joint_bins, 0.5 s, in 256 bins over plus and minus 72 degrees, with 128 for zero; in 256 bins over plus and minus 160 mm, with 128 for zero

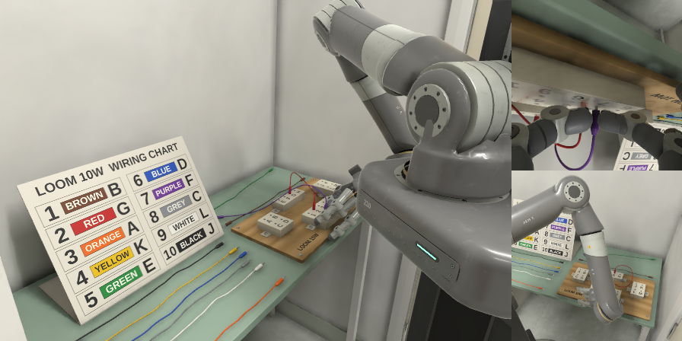R joints 88 71 -39 114 -48 -100 -52, -7 -457 51, 65 -35 -67, 46 89 -2, 4, tips 0 -17 160, 30 95 177, 0 11 160, -30 94 176. Torso joints 850. Base. Camera 464 377 562, -27 -88 -38, -96 29 1

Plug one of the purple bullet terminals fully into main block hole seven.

126 124 127 131 127 129 130 22 128 128 127 128 149 115 128 131 128 128 149 115 128 128 128 128
